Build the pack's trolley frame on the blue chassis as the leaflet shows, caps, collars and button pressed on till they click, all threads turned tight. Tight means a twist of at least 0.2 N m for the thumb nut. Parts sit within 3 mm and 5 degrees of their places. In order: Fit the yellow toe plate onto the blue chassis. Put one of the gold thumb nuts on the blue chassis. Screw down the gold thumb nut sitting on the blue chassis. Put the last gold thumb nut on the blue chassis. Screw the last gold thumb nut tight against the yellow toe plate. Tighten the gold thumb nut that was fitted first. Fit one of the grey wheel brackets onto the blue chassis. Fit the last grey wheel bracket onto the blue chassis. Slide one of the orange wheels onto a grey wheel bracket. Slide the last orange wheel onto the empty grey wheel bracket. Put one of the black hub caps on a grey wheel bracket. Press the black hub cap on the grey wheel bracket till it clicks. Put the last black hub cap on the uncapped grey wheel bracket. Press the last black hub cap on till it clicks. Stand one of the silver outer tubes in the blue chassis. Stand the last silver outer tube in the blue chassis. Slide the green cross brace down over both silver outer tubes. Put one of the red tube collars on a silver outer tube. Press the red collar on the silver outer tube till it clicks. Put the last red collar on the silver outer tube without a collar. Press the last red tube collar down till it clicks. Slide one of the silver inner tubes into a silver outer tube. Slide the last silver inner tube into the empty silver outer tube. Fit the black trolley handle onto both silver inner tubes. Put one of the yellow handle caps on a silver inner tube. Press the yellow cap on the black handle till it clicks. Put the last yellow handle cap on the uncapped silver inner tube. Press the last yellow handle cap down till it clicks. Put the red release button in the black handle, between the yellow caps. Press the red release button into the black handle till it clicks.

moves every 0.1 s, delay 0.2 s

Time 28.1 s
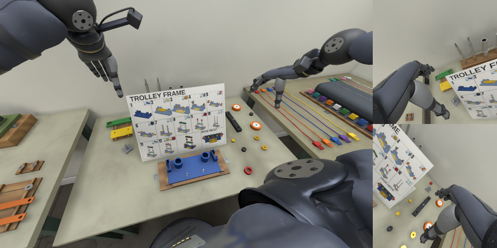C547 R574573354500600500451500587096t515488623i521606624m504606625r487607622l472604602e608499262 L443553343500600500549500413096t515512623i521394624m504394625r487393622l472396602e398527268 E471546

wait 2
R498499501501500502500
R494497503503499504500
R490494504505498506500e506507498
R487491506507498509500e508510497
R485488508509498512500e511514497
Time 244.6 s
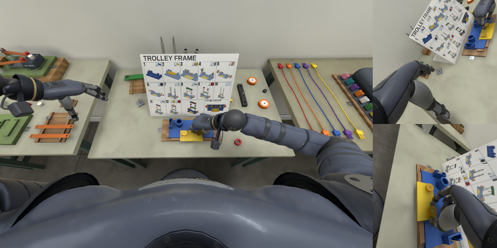C563 R514643310500600500413500549014t508527624i523568625m507544570r490541563l478540556e611596274 L411598316500600500436500423096t515512623i521394624m504394625r487393622l472396602e360547227 E500563

Rt501500500i498500500m500500502r500500501l500500501
Rt502499500i497500500m500500504r500500502l501499503
hold
R500496500t502497500i497502500r500500502
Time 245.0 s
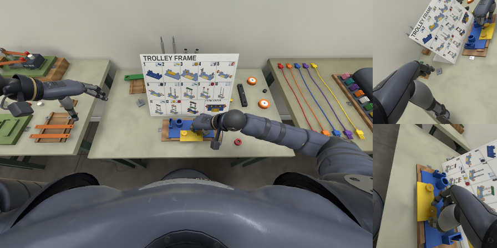C563 R514643310500600500413500549015t511526624i519569625m507544571r490541563l478540557e611596274 L411598316500600500436500423096t515512623i521394624m504394625r487393622l472396602e360547227 E500563

R500488500t501497500
R500481500
R500480500i500501500
R500485500
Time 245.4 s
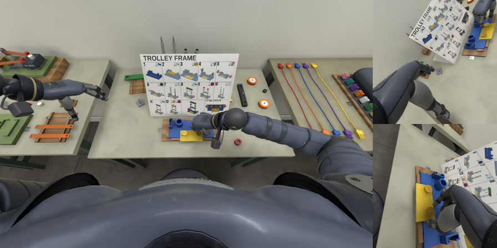C563 R513640310500600500413500549019t515523624i515570625m507544574r490541565l479539559e612596275 L411598316500600500436500423096t515512623i521394624m504394625r487393622l472396602e360547227 E500563

R500492500
hold
hold
hold
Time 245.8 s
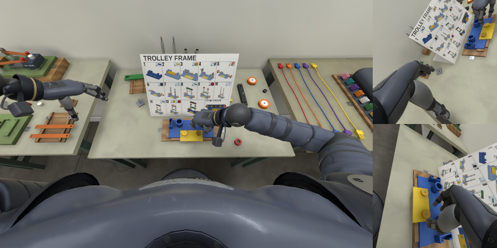C563 R513634310500600500413500549020t515522624i515571625m507544574r490541565l479539559e612594277 L411598316500600500436500423096t515512623i521394624m504394625r487393622l472396602e360547227 E500563

R500506500
R500512500
R500515500
R500514500
R501513500
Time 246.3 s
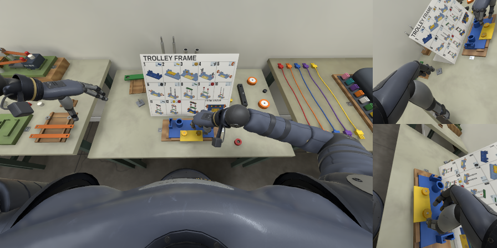C563 R514637310500600500413500549020t515522624i515571625m507544574r490541565l479539559e612595276 L411598316500600500436500423096t515512623i521394624m504394625r487393622l472396602e360547227 E500563

R500512500
R500508500
hold
hold
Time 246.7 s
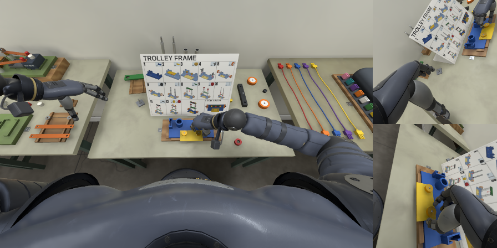C563 R514642310500600500413500549020t515522624i515571625m507544574r490541565l479539559e611597274 L411598316500600500436500423096t515512623i521394624m504394625r487393622l472396602e360547227 E500563

Rt500504500i500496500
hold
Rt500504500i500495500
Rt500503500i500495500
Rt500503500i500495500
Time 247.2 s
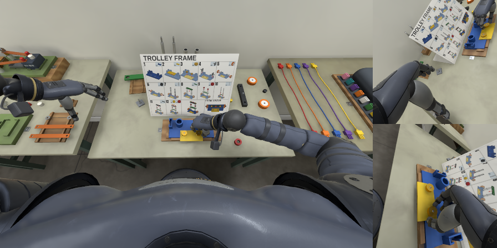C563 R513643310500600500413500549016t515526624i515568625m507544574r490541565l479539559e611597274 L411598316500600500436500423096t515512623i521394624m504394625r487393622l472396602e360547227 E500563

Rt500503500i500495500
Rt500499500i500499499
Rt500505499i501493498l500500499
Rt501512497i502487496m500500497r500500497l500500497
Rt502516495i503482494
Rt501515496m500500497
Rt501515496m500500497r500500497l501501498
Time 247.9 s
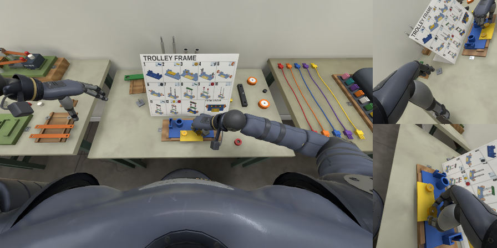C563 R513643310500600500413500549011t515528624i515564625m507544573r490541565l479539558e611597274 L411598316500600500436500423096t515512623i521394624m504394625r487393622l472396602e361547227 E500563

Rm500500497l501501498
Ri502483495m500500497r500500497l501501498
Rm500500497r499500497l500500498
hold
Rm500500497r500501497l500500498
